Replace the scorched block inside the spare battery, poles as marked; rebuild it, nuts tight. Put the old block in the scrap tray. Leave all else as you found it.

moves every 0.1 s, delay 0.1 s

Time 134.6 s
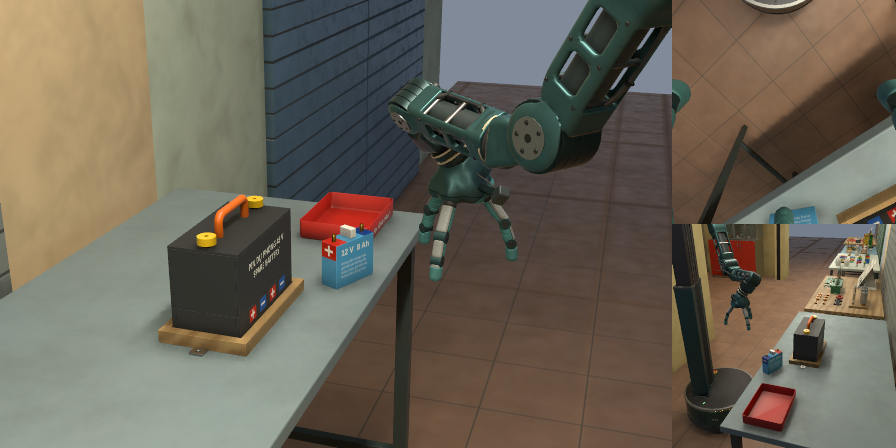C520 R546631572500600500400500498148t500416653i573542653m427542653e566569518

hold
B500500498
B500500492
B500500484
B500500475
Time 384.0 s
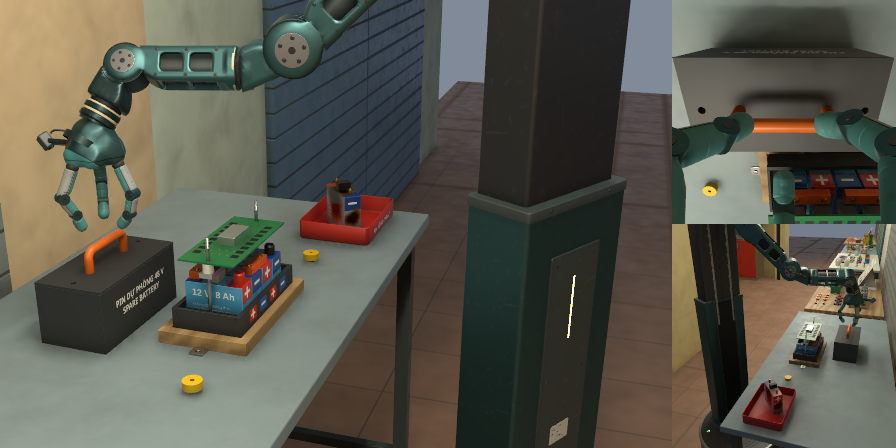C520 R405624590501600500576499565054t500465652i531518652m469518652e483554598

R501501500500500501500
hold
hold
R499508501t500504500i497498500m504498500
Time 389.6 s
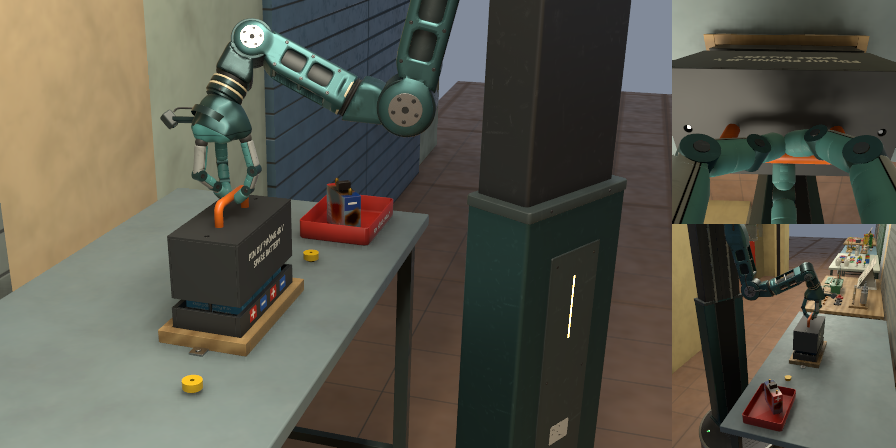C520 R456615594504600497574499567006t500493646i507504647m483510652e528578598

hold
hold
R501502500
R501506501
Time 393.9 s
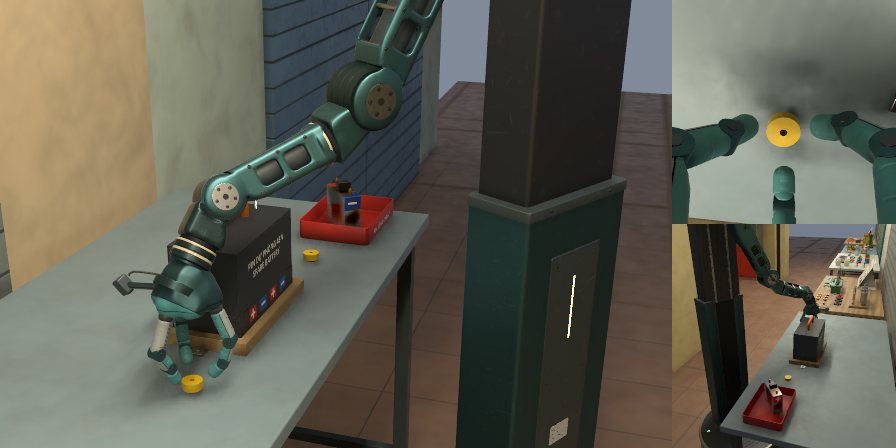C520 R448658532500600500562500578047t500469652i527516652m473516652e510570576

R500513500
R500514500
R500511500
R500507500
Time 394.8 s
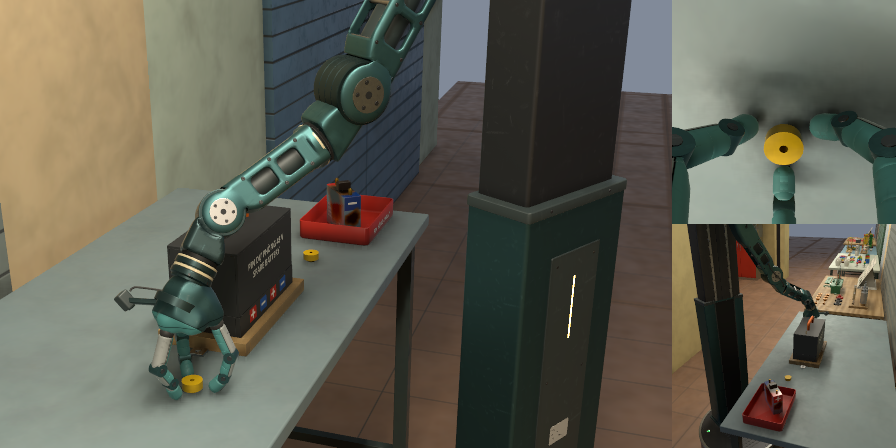C520 R448663532500600500562500578045t500470652i527515653m473515652e505567573

Rt500512500i489494500m510494500
Rt500511500i490494500m510494500
Rt500505498i493496497m507496497
Rt500511493i484491490m516491490
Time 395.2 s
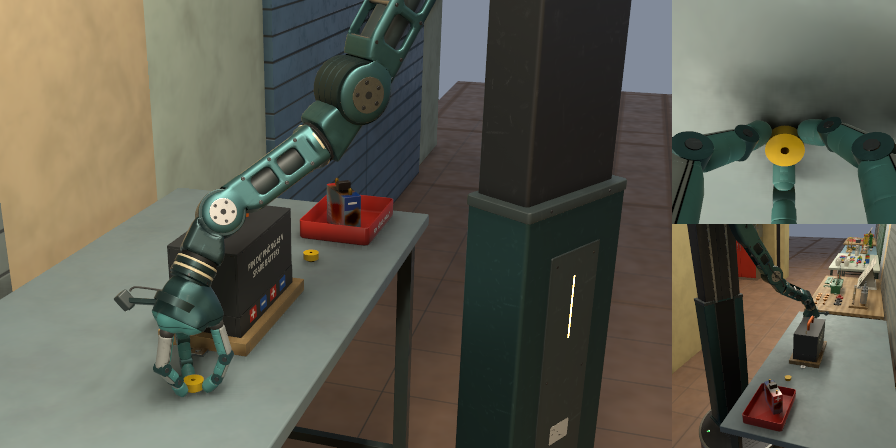C520 R448663532500600500562500578025t500480653i518510654m482511654e505567573

Rt500519489i475486483m525485483
Rt500520489i475486483m526485483
R500499500t500518491
R500498500i476486485
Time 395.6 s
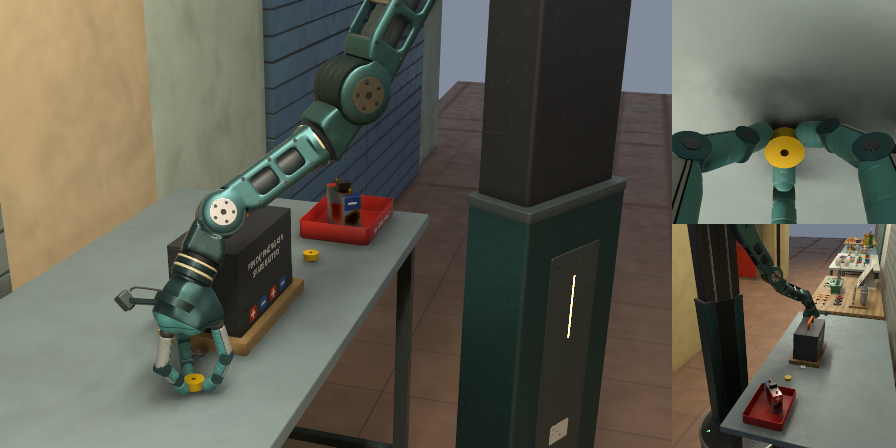C520 R448663532500600500562500578022t500482651i516509651m482510652e505567573

R500496500
R500494500
R500487501499498500500
R500477504500494500500
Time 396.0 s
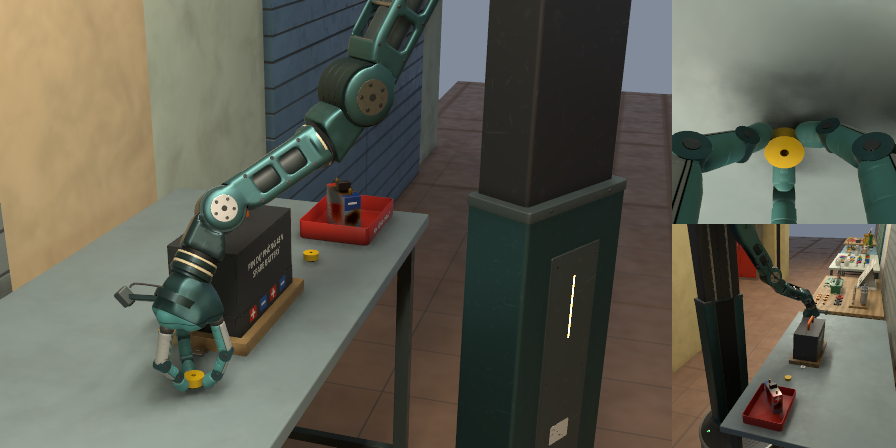C520 R448660532500600500561500579022t500481651i516509651m482510652e508569575

R501468511500490500500
R502460520500487500500
R502457527500485500500
R501456529500484500500
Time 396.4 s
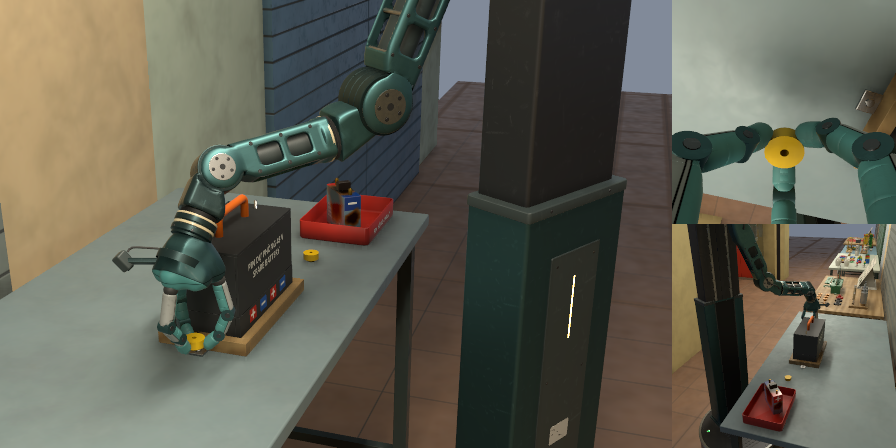C520 R449645539500600500547500588022t500482651i516509651m482510652e516574583

R501456530500483500500
R501457530500483499500
R500457530501483499500
R500457530501484499500
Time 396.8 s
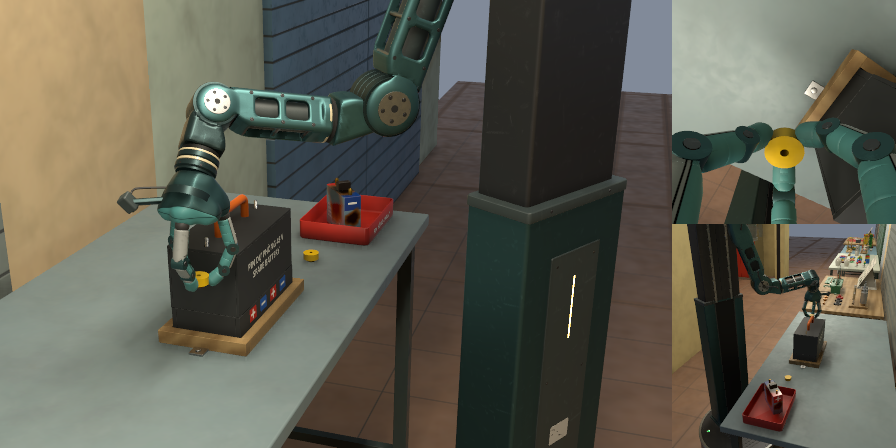C520 R449626552499600500524500597022t500482651i516509651m482510652e517575588

R501458532500484499500
R501460533500484499500
R501468531500486499500
R500479527501489500500
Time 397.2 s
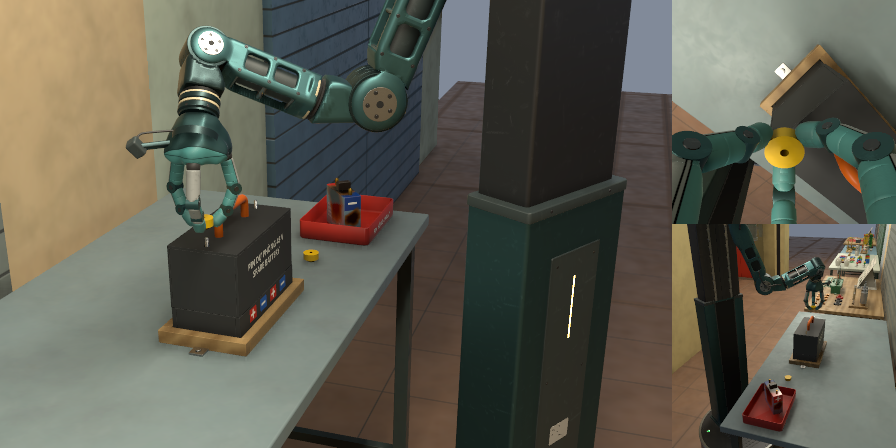C520 R450610565500600499502501600022t500482651i516509651m482510652e513574592

R500493520501492500500
R500507511500494499500
R500514504500496499500
R499513501
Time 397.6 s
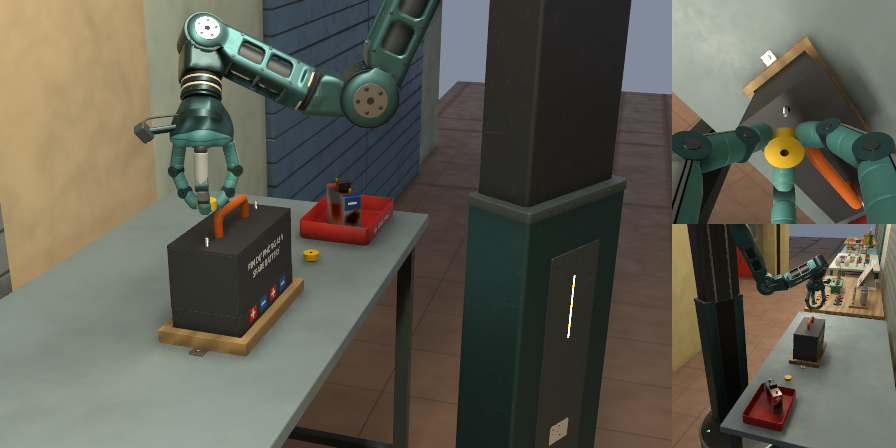C520 R450611571500600500493500600022t500482651i516509651m482510652e512573593

R500509500
Ri476487485m526485483
R500501500
hold
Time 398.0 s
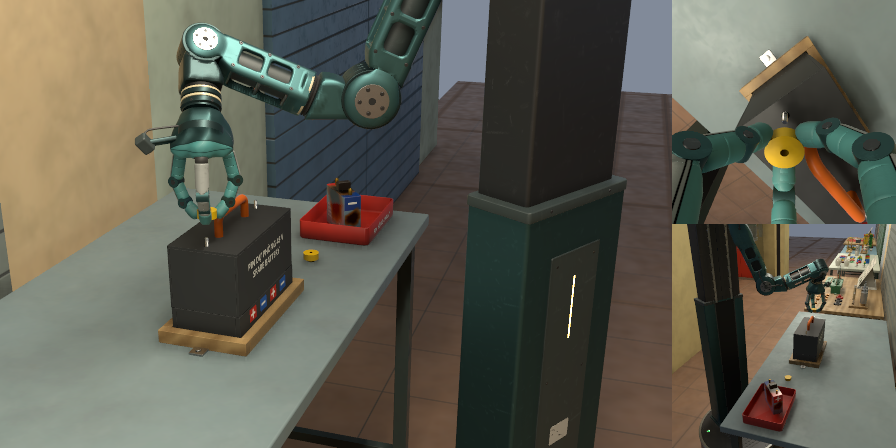C520 R450614571500600500492500600022t500482651i516509651m482510652e512574593

hold
R499506500i476488486
R499512499501500499500i476488486
R499516499i476488486m526484483
R499515499i476488485m526484483
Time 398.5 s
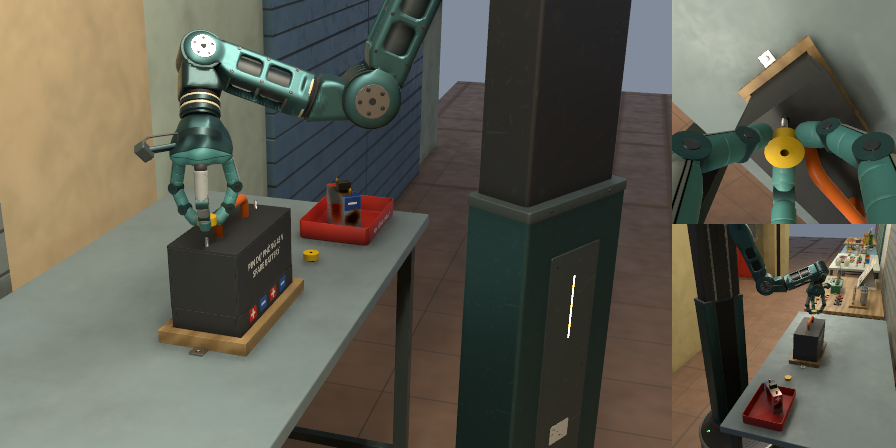C520 R450618571501600501492499600022t500482651i517510651m482510652e512574593

R500512500i476488485m526484483
R500508500i476488485m526484483
Ri476488485m526484483
Ri476488485
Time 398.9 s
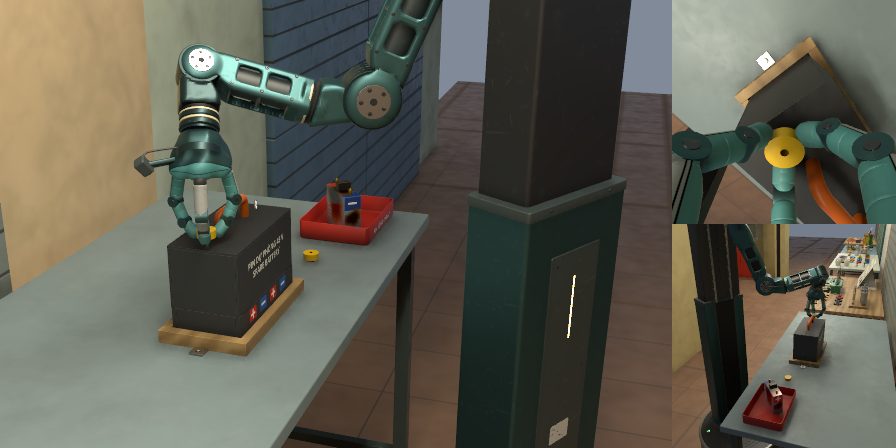C520 R450621571501600501492499600022t500482651i516510651m482510652e513574593

R500500500i476488485
Ri476488485
Ri476488485m526484482
R500503500i476488485m526484482
R500506500500504500500i476488485m526484482
R500505500500522500500i476488486m526484483
R500502500500538500500i476488486m526484483
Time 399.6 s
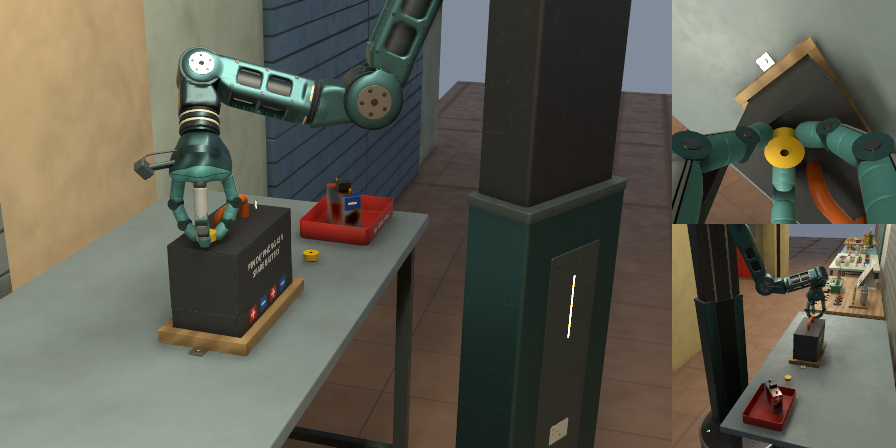C520 R450623571501600501494499600022t500482651i516510651m482510652e513574593

R500501500500531500500i476488486m525484483
Ri476488486m526484483
Ri476488485m526484483
Ri476488485m526484482
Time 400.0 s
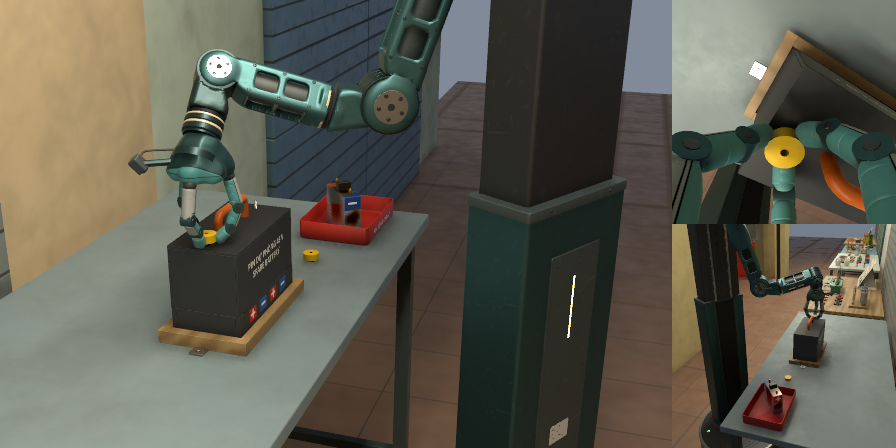C520 R450623571501600500531499595022t500482651i517510651m482510652e519576593

Rt500513494i481491490m520488488
Rt500505498i493497497m507496497
Rt500499500i501500500m499500500
Rt500499500
Rt500498500i501501500m499501500
Rt500498500i502501500m499501500
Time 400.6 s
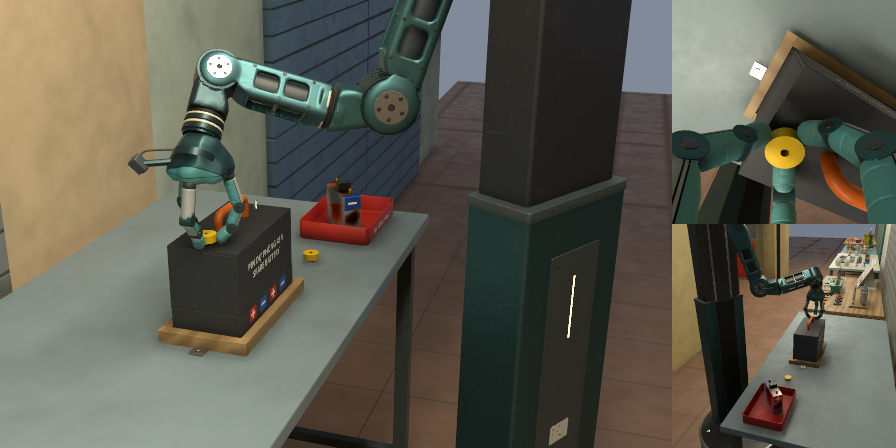C520 R450623571501600501531499595027t500479651i518511652m480511652e519576593

Rt500497500i502501500m498501500
Ri502501500
Ri502501500
Rt500498500i502501500m499501500
R499499502
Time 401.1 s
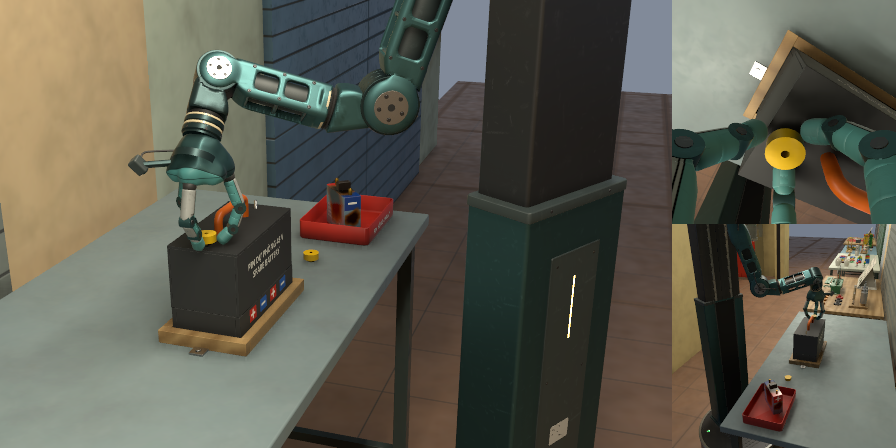C520 R450623571501600501531499595032t500476652i521512652m478512652e519576593

R493498510500501501500t500498501
R487496515
R491497503499500501500i501501500
R499498486
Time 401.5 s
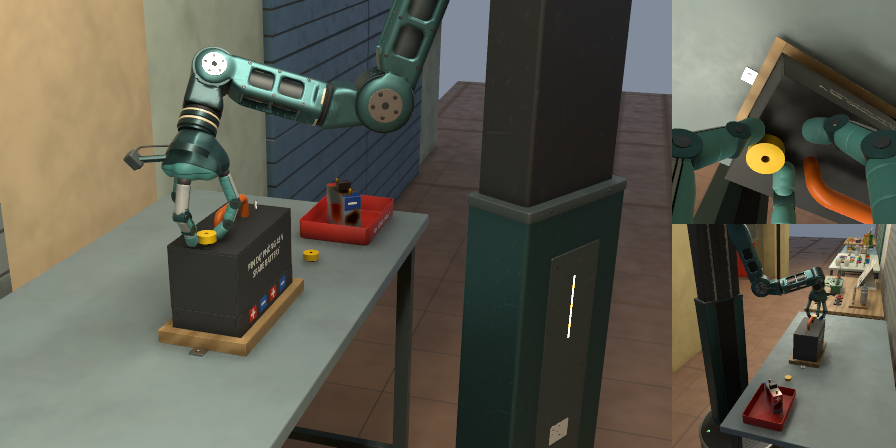C520 R446622574500600500532500595035t500474652i522513652m477513652e517575594

R505500476500500500500
R506500474
R510500488m505497499
R515500506
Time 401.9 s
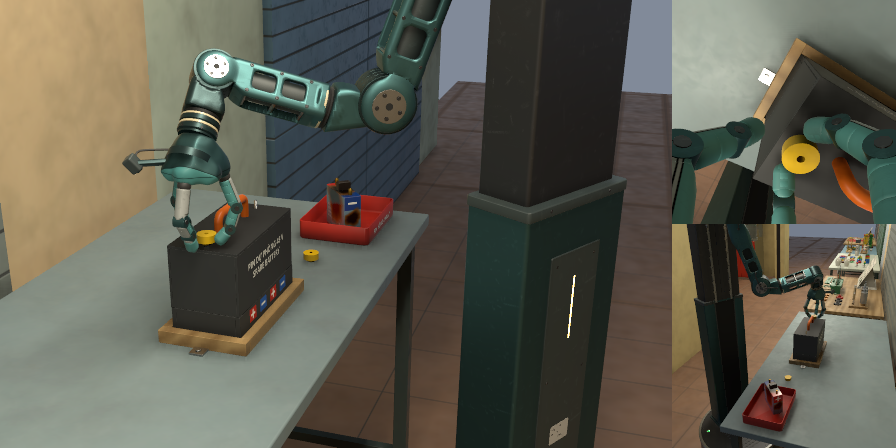C520 R449622566500600500532500595036t500474652i523513652m477513652e519576592

R519501517m501500500
R520501519i497498500
R506500515i495497499
R488500510
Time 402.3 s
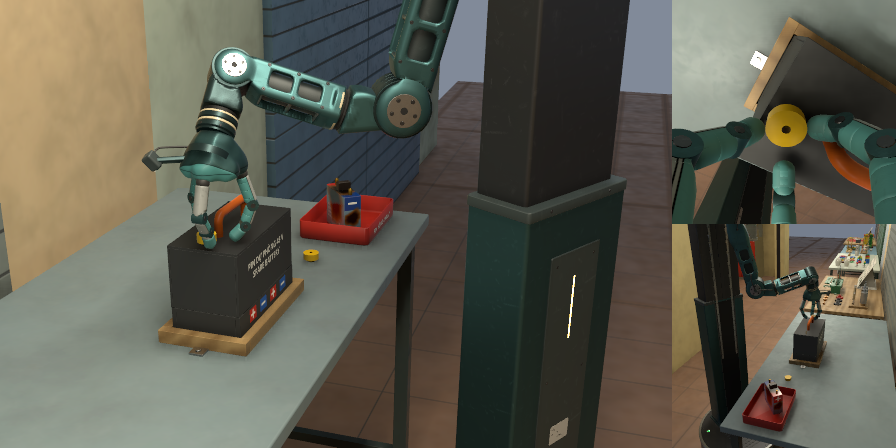C520 R455622573500600499532500595036t500474653i523514653m478513652e525577594

R476500508i499499500
R472501508
R483501498t500506498
R497500485
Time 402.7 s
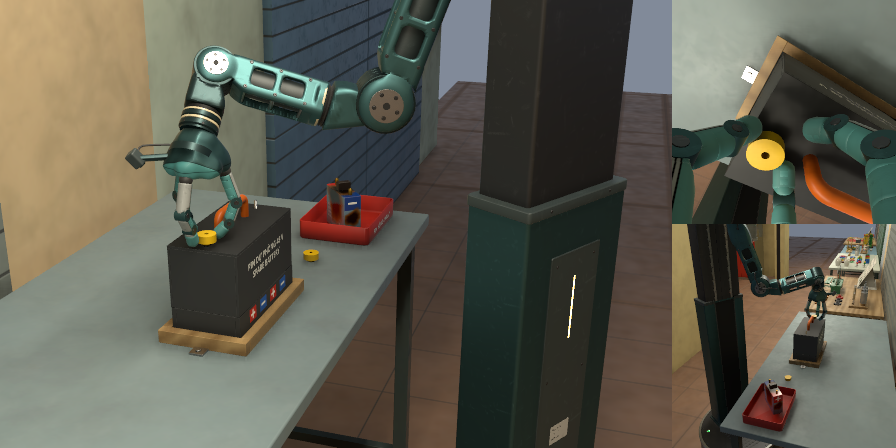C520 R446623574501600500532500595036t500474653i522513652m477513653e517575594

R506499476t500501500
R508499473t500499500
R510500486m506497498
R514501505t500499500
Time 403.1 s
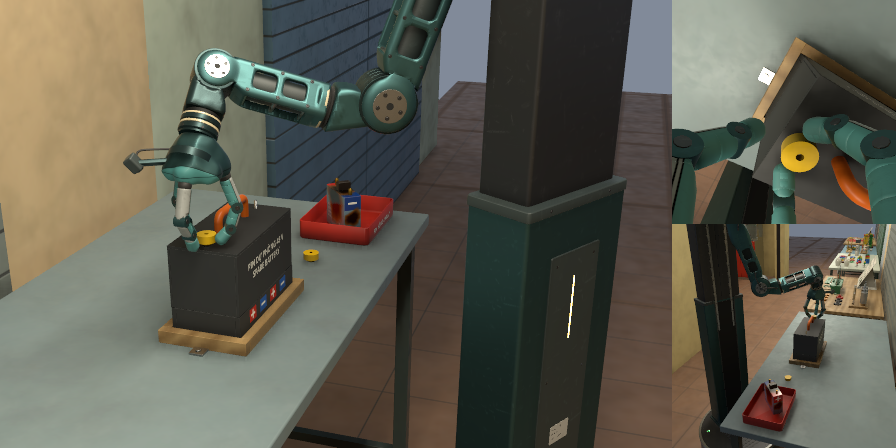C520 R449622567500600500532500595037t500474652i523513653m476514653e518575592

R519502517m501500500
R521501520
R508501516
R489500510i497498499
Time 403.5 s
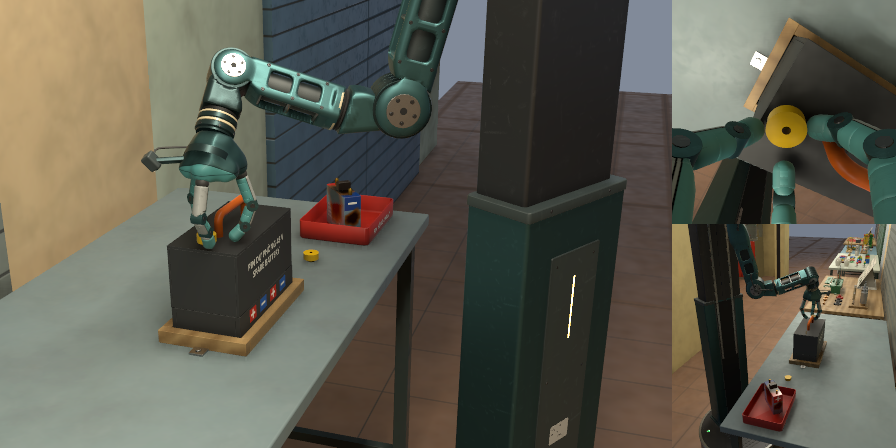C520 R455622573500600500532500595037t500474652i524514653m477513652e525577594

R476500507
R471500507t500504499i500500499
R482501498t500506499i501500500
R497501486
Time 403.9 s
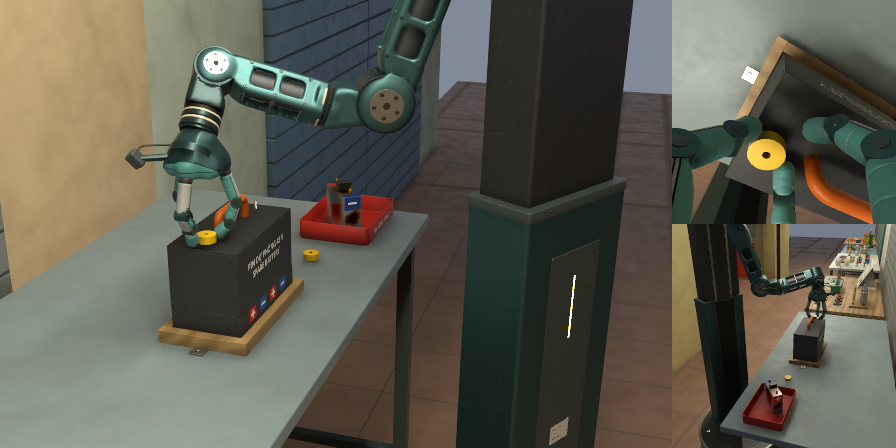C520 R446623574501600500532500595037t500474652i522513652m476514653e517575594

R506499476t500501500
R508499473t500499500
R511500486m506497498
R514501505
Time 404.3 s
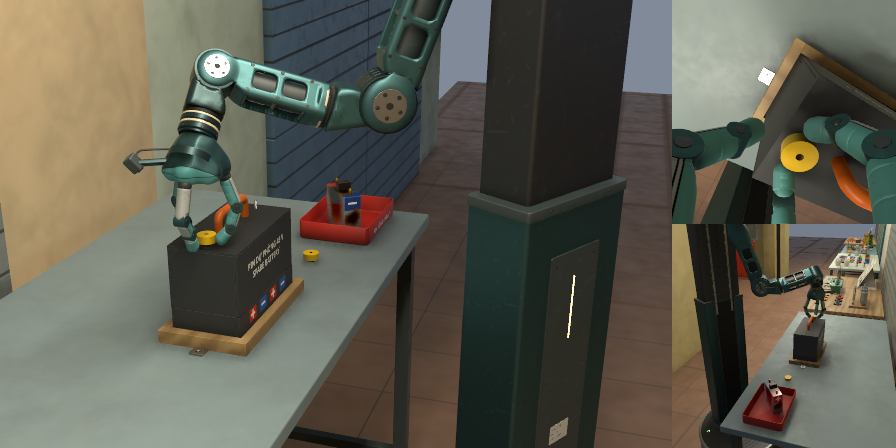C520 R449622566500600500532500595037t500474652i524514653m477513653e519576592

R518502517m501499500
R520501520i496498499
R508500516i495497499m499500500
R489500510
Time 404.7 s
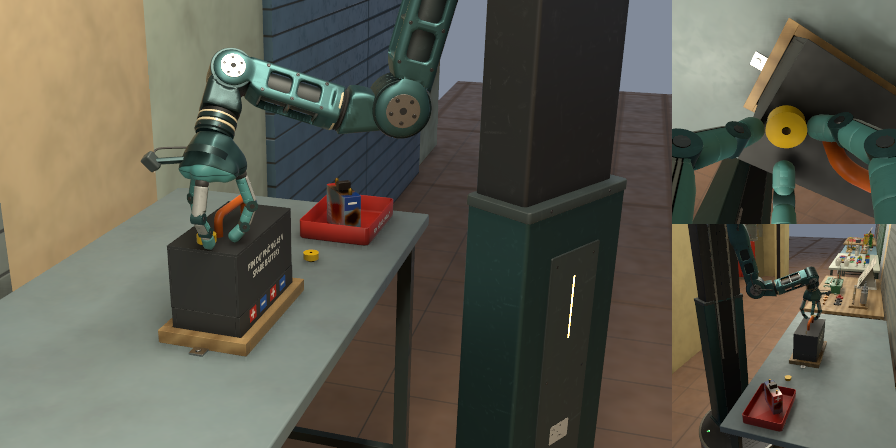C520 R455622573500600499532500595037t500473653i523514653m478513653e525577594

R476500508i499499500
R472501507t500504499
R482501498t500506498
R497500486t500504499i501500500
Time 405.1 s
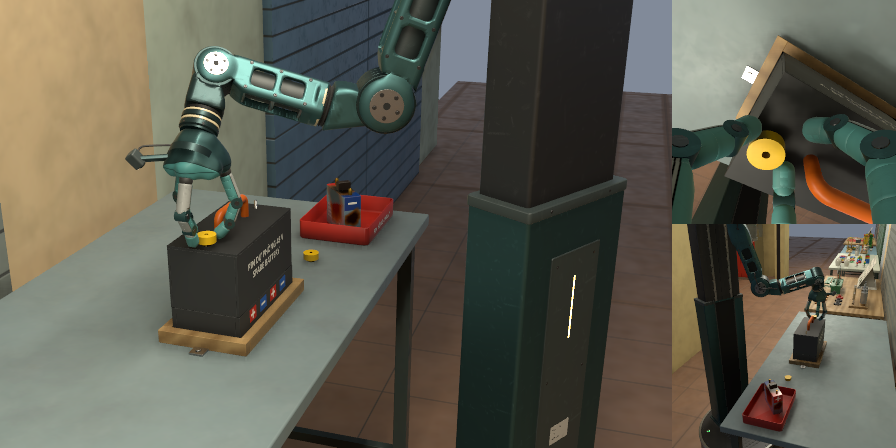C520 R446623574501600500532500595037t500473652i522513653m476514652e517575594

R506499477t500501500
R508499473t500499500
R510500486m506497499
R514501504t500499500
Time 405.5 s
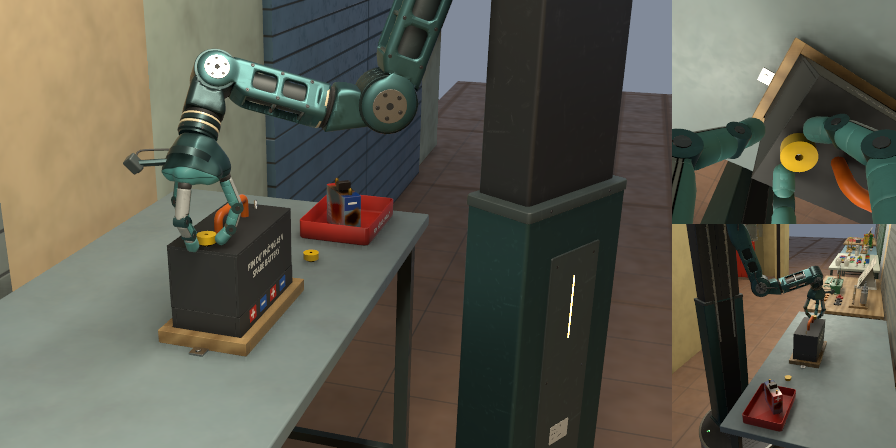C520 R449622567500600500532500595037t500474652i524514653m477514652e519576592

R519501517m501499500
R521501520i496498499
R508501516
R489500510
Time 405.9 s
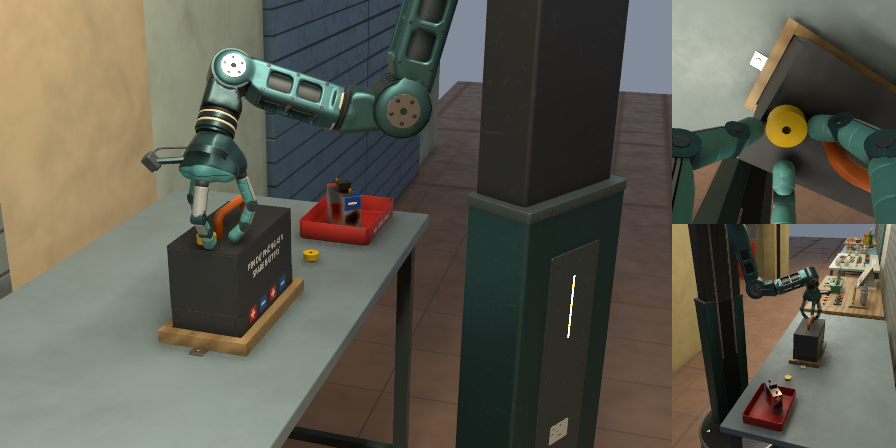C520 R455623573500600499532500595036t500473652i523513653m478513652e525577594

R475500508
R472501507t500504499
R482501498t500506499
R497500486
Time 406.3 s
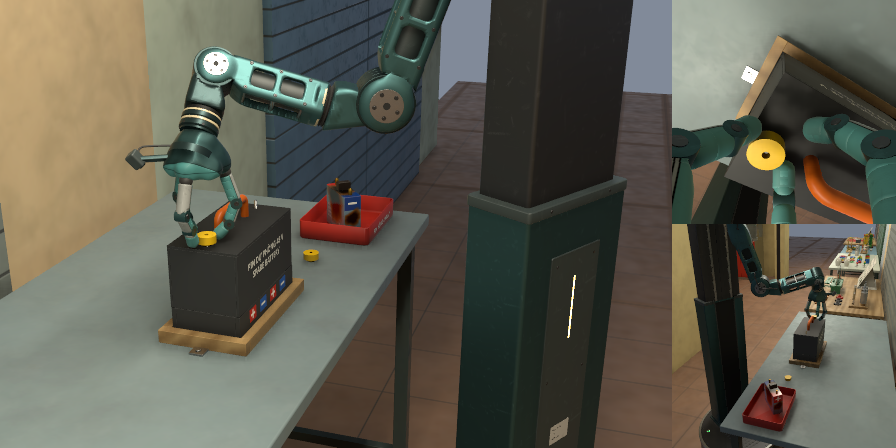C520 R446623574501600500532500595037t500473652i522513652m476514653e517575594

R506499476t500501500
R508499473t500499500
R510500486m505497498
R514501505
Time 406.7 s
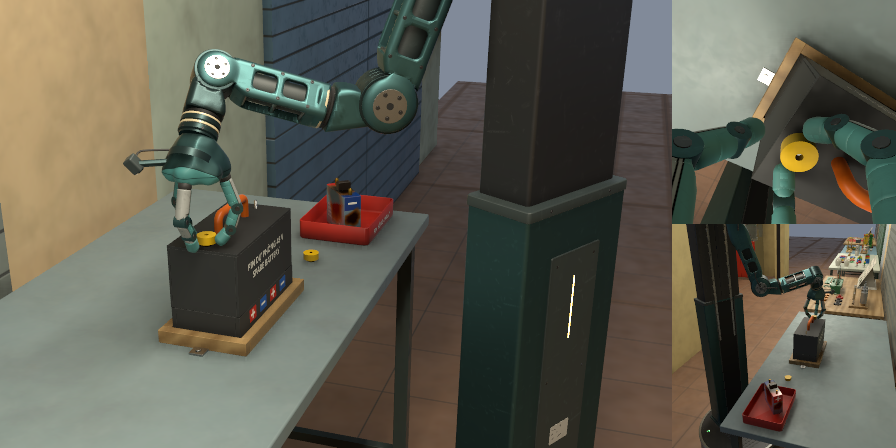C520 R449622567500600500532500595037t500474652i524514653m477513652e519576592

R519501517i499500500m501500500
R523501519i497498499
R518501512i496497499
hold
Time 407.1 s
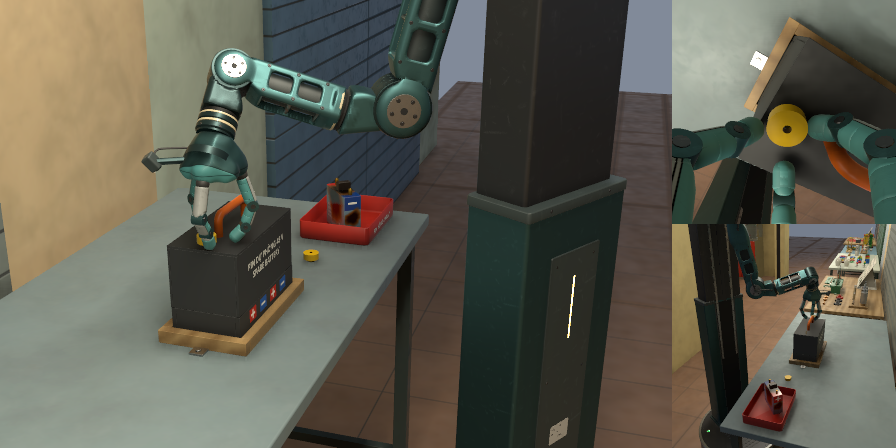C520 R456623573500600500532500595037t500473652i523514653m477513652e526578594

R500500499
hold
Ri501500500
hold
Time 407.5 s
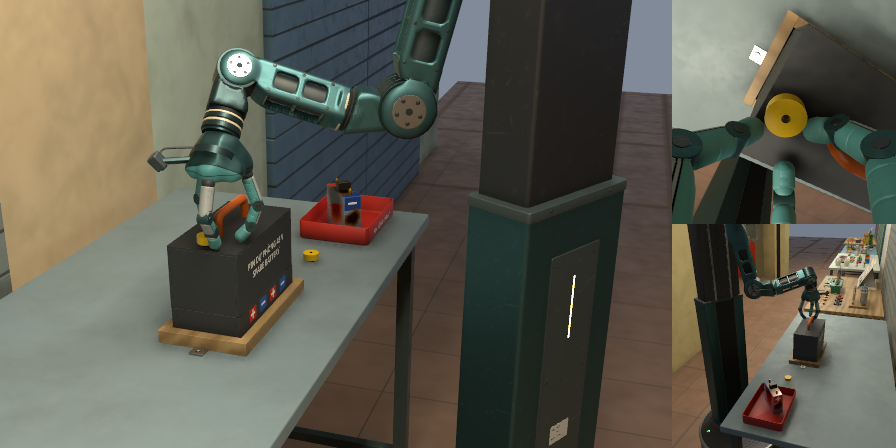C520 R456623572500600500532500595036t500473652i522513652m477513652e526578594

R502499502
R501499502
R500500501
hold
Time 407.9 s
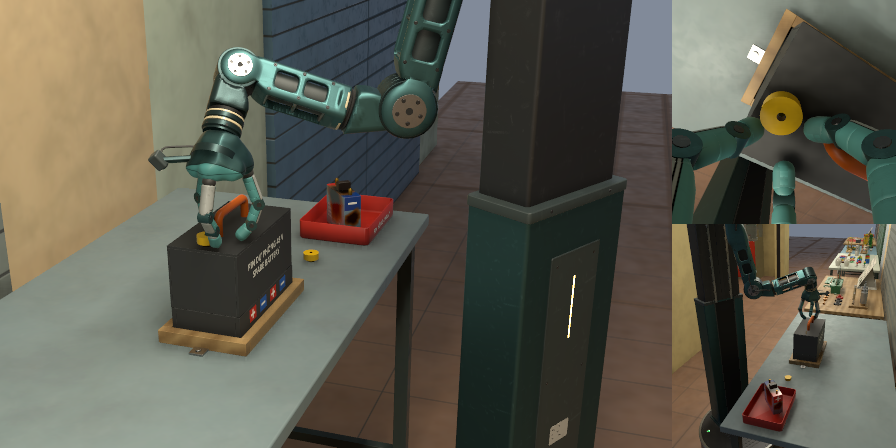C520 R456622573500600500532500595036t500473652i523513652m477513652e526578594

hold
hold
R491500504
R481500507
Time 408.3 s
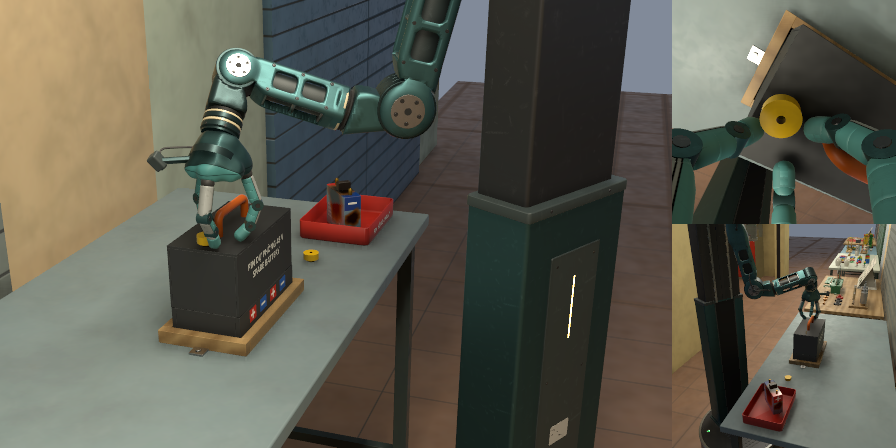C520 R455623574500600500532500595036t500473653i523513652m477513652e525577594

R474500508
R473501508t500504499
R484501498t500507498
R498500485t500505499
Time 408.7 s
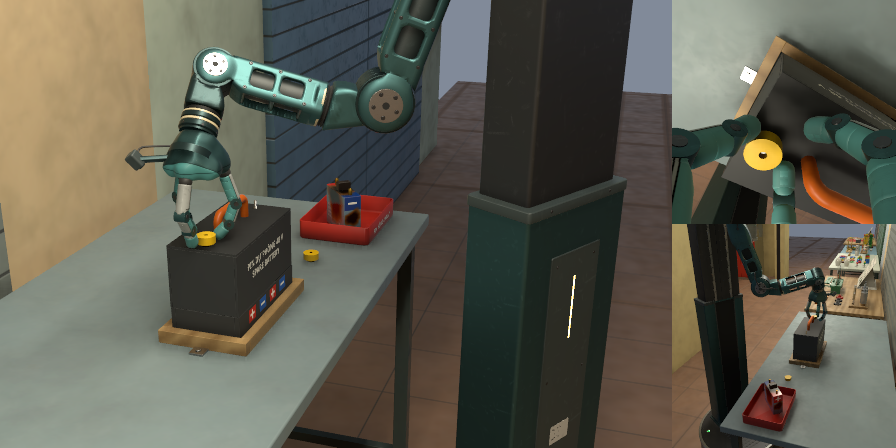C520 R446623575501600500532500595037t500473653i523513652m477513652e517575594

R506499476t500501500
R508499474
R511500487t500499500
R515501505m503498499
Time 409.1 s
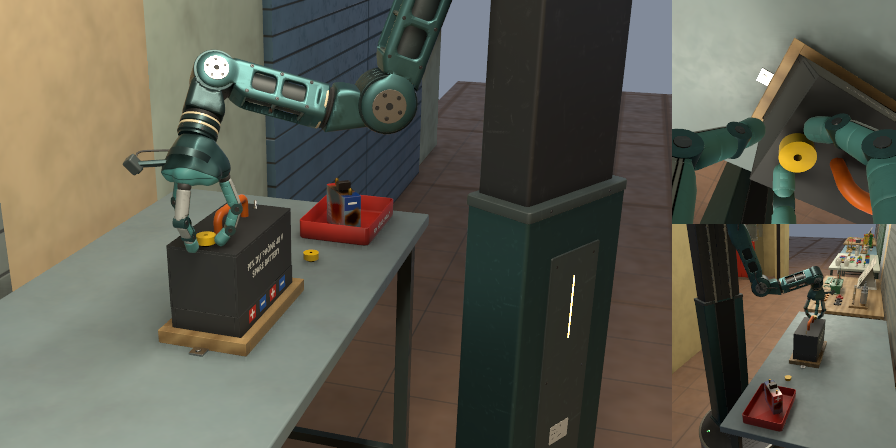C520 R449623567500600500532500595038t500474652i524514653m477514653e519576592

R519501516
R519501519i496498499
R506500516i495497499
R488499510
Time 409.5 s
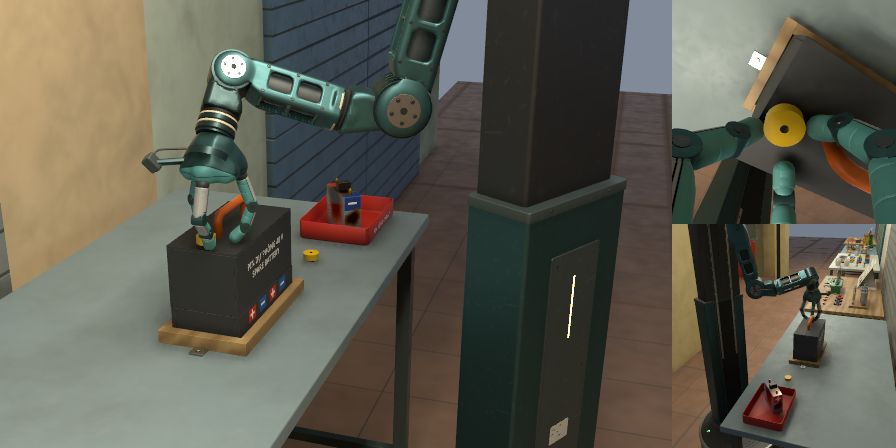C520 R455623574500600499532500595037t500473653i523514653m478513652e525577594

R476500508i499500500
R472501508
R482501499t500507498
R496500486t500506499
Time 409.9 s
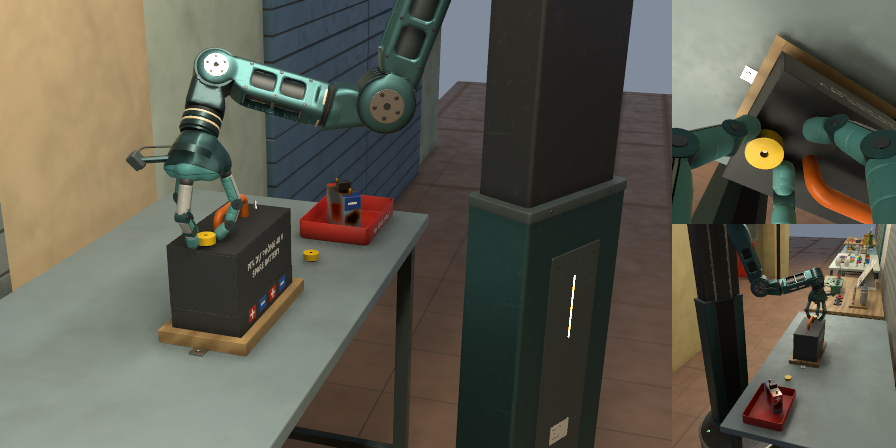C520 R446623575501600500532500595036t500473652i522513652m477513652e517575594

R506499477t500501500
R509499473
R511499486
R514500504t500499500
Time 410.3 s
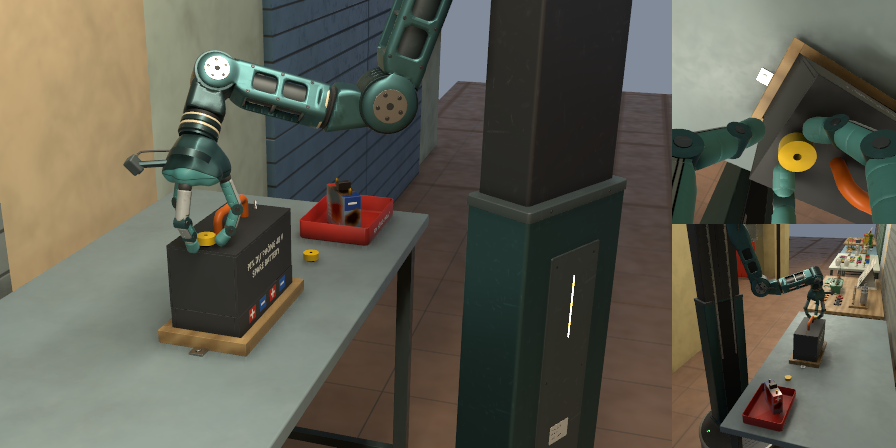C520 R449623567500600500532500595037t500474652i525514653m477513653e519576592

R518502516
R520501520
R507500516i495497498
R488499511
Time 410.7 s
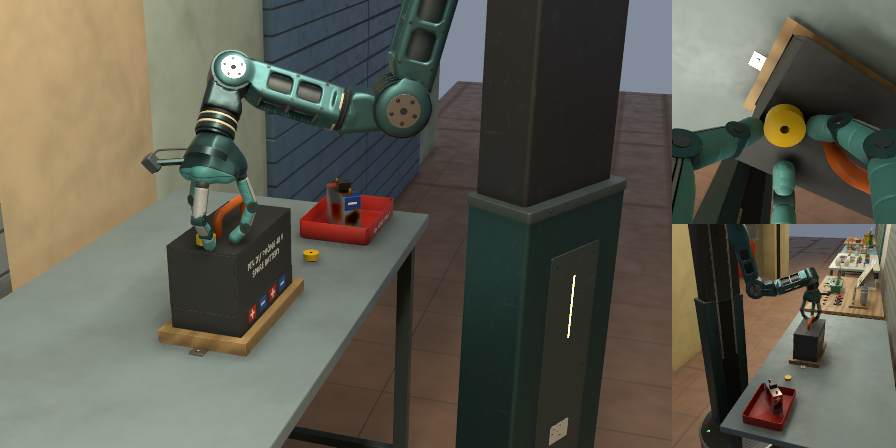C520 R455623573500600500532500595037t500474652i524514653m478513652e525577594

R475500508i499500500
R471501507
R482501498t500508498
R497500486
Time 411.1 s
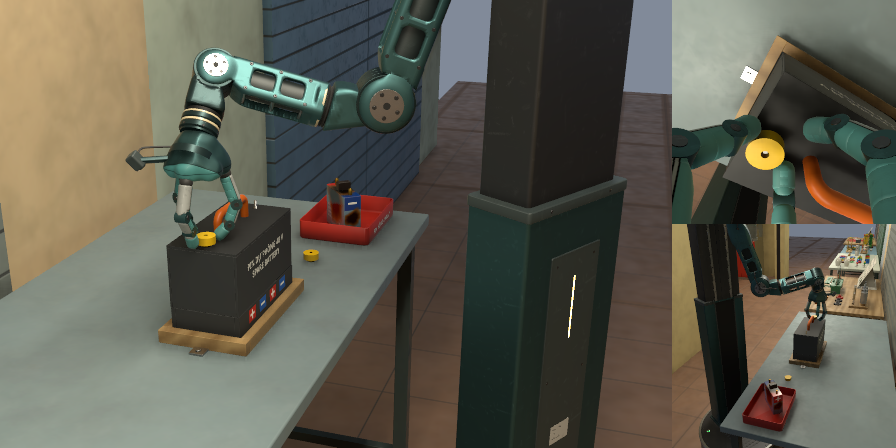C520 R446623574501600500532500595036t500473652i523513653m477513652e517575594

R506499477t500501500
R509499474t500499500
R511500486
R514501504
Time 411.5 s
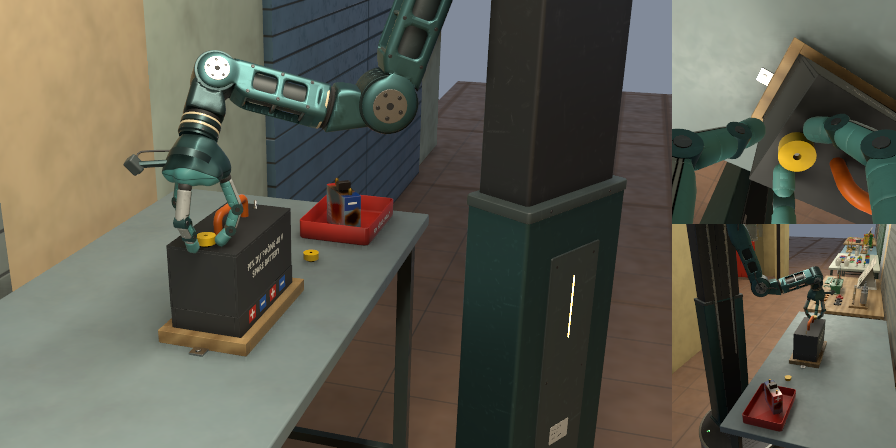C520 R449623567500600500532500595038t500474652i525514653m477513653e519576592

R518501516
R520501520
R507500516i495497498
R489499511
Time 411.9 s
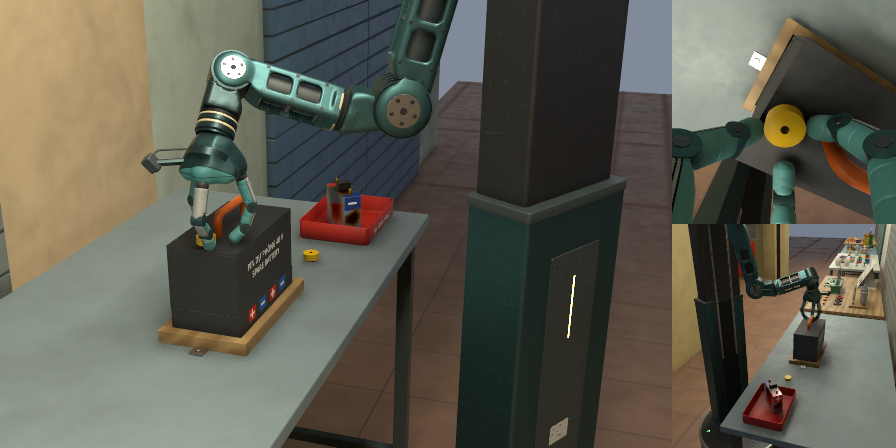C520 R455623574500600499532500595037t500473652i523513653m478513652e525577594

R475500508t500501500i499500500
R471501507
R481501499t500507498
R497500486t500505499
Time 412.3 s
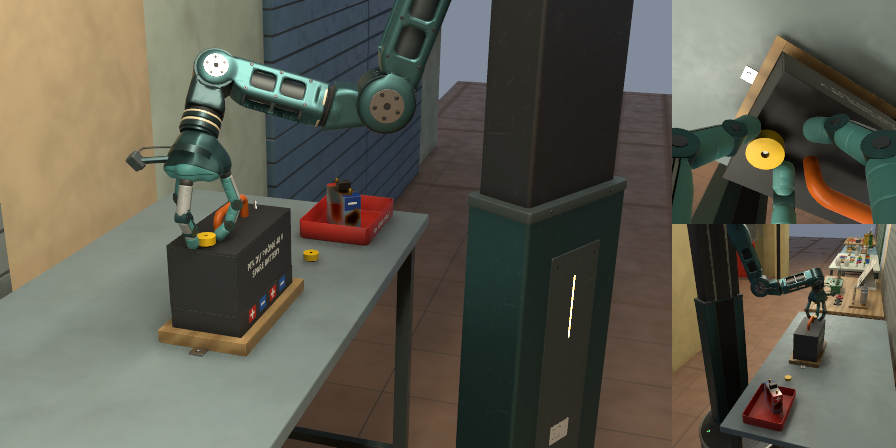C520 R446623574501600500532500595036t500473653i523513653m477513652e517575594

R506499477t500501500
R509499474
R511499486t500499500
R514501504m503498499
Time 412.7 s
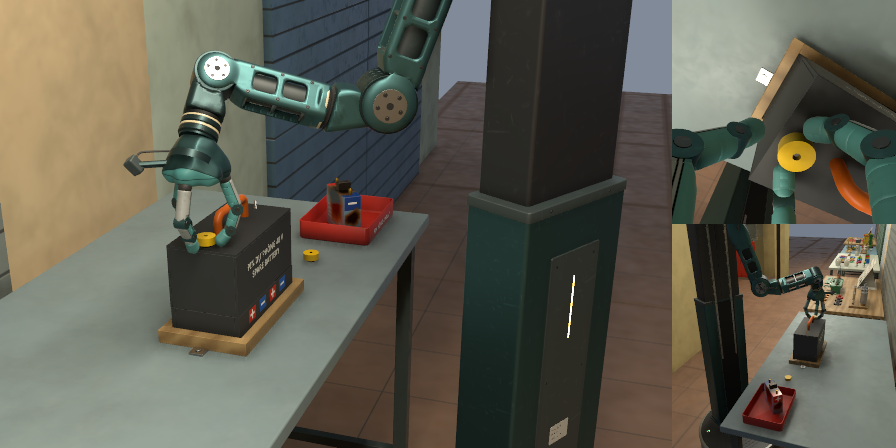C520 R449623567500600500532500595037t500474652i525514653m477513653e519576592

R518502516i498499499m501500500
R520501520i496498498
R507500516i495497498
R489499510
